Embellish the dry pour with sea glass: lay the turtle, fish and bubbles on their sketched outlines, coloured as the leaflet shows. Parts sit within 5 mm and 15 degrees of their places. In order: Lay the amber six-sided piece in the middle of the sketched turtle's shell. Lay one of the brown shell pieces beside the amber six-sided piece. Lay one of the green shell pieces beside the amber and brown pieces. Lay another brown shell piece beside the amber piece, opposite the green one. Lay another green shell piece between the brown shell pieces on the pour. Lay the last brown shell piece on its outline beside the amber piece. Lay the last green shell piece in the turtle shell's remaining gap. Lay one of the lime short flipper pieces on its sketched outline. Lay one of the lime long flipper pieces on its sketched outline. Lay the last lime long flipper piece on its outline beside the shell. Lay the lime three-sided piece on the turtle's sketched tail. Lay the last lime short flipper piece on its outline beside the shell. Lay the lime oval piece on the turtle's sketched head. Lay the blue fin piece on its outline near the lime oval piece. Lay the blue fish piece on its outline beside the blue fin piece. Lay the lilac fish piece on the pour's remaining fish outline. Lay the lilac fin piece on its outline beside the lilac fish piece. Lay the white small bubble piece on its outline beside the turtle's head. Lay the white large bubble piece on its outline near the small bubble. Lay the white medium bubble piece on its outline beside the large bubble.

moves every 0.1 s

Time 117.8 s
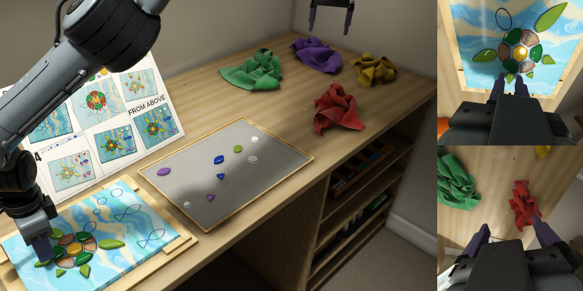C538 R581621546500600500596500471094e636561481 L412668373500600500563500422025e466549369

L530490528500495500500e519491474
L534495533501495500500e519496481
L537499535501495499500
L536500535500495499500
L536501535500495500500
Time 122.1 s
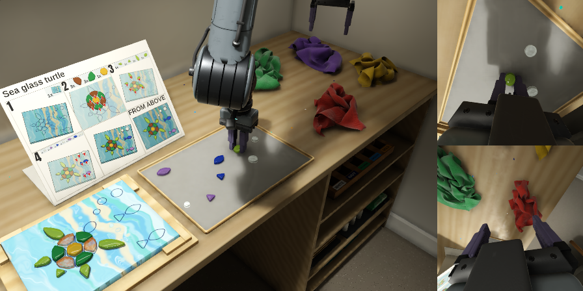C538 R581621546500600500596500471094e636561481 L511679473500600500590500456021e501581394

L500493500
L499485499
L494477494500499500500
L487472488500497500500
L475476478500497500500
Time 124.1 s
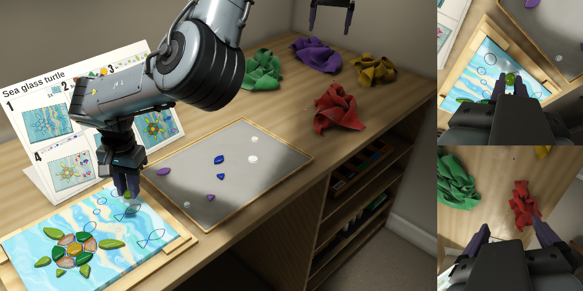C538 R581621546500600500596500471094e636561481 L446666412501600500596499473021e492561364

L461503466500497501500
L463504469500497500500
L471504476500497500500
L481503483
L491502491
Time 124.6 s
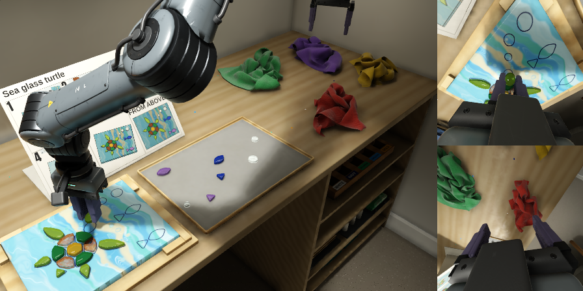C538 R581621546500600500596500471094e636561481 L427668395500600500598500478021e484559365

hold
hold
hold
L501506500500499500500
L500511501
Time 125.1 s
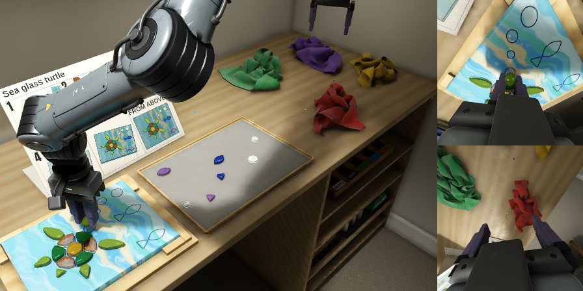C538 R581621546500600500596500471094e636561481 L427670394500600500598500479021e483559366

L500512501
L500510500500500500510
L500506500500500500507
L500503500
L500501500
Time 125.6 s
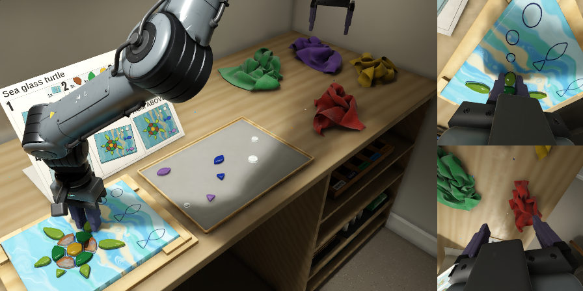C538 R581621546500600500596500471094e636561481 L427673394500600500598500479029e483561368

hold
hold
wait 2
L501493500
L503486502
L512483507500501500500e511496489
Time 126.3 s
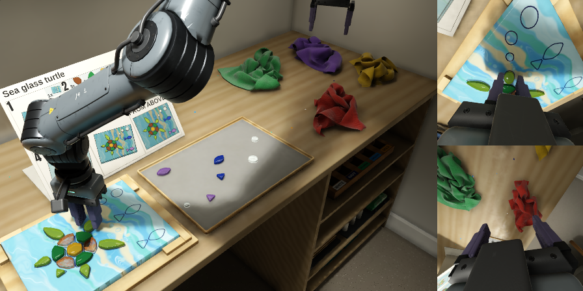C538 R581621546500600500596500471094e636561481 L427670395500600500598500479028e483560366

L523484515500502500503
L534490521
L539496525500502500500
L541499526
L542500527500501500500
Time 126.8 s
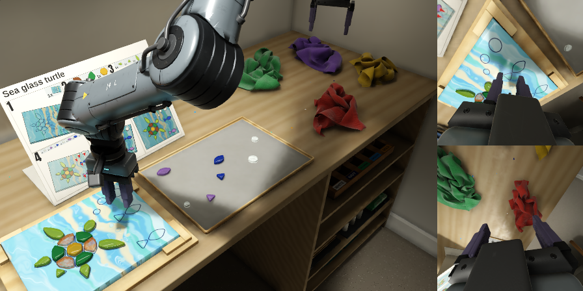C538 R581621546500600500596500471094e636561481 L445665407500600500597500476031e494559361

L541500526500502500500
L541501526501502500500
L541501526501502500500
L541500526500502500500
L541500526e519508504
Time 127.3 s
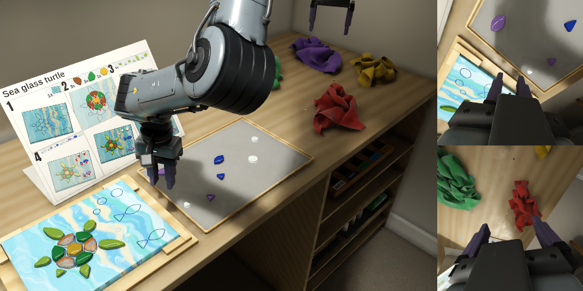C538 R581621546500600500596500471094e636561481 L467665422500600500596500472031e504562361

L541502526500502499500e519508505
L541505525
L539508525500502500500
L539511525
L537514524500502500500
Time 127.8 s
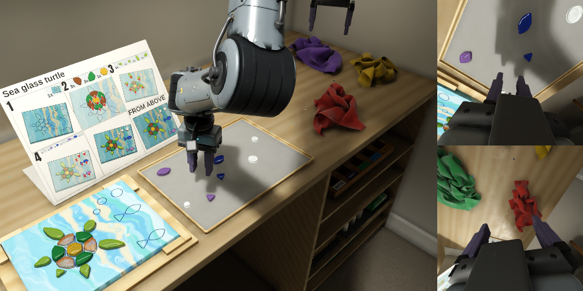C538 R581621546500600500596500471094e636561481 L489669437500600500595500469031e511566365

L530512519
L520508513
L510505506
hold
hold
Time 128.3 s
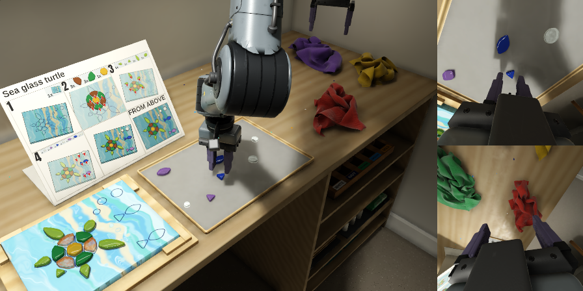C538 R581621546500600500596500471094e636561480 L499673443500600500595500468031e511569369

hold
L500508500
L500515500
L500514501
L500510501500501500476
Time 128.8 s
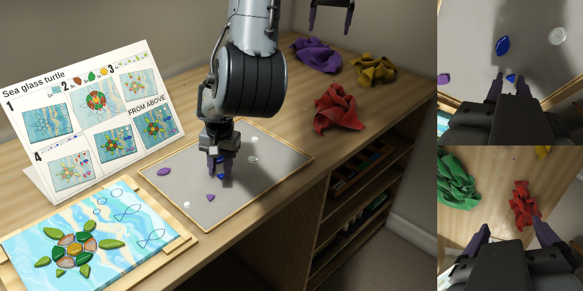C538 R581621546500600500596500471094e636561480 L499678443500600500595500468031e510571371

L500506500
L500502500
hold
hold
hold
hold
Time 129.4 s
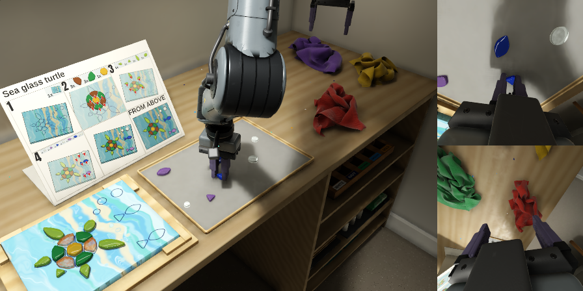C538 R581621546500600500596500471094e636561480 L499679443500600500595500467018e509571372

L500493500
L499485499
L493477495
L486472490500499500500
L475476483
